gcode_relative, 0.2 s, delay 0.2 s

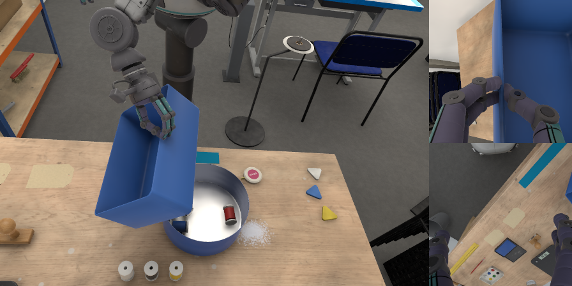R 324 34 395, 0 0 -100, 0 100 0, 83, tips 0 -50 96, 8 49 97, -8 49 97. L 375 353 291, 7 71 -70, 37 -67 -64, 0, tips 0 4 95, 8 -4 94, -8 -3 95. Camera 588 600 658, -54 -36 -76, -67 73 13

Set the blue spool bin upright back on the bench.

T2 G91 G1 X11.3 Y-17.0 Z-33.9 A-4.9 B-11.4 C1.4 S0.0
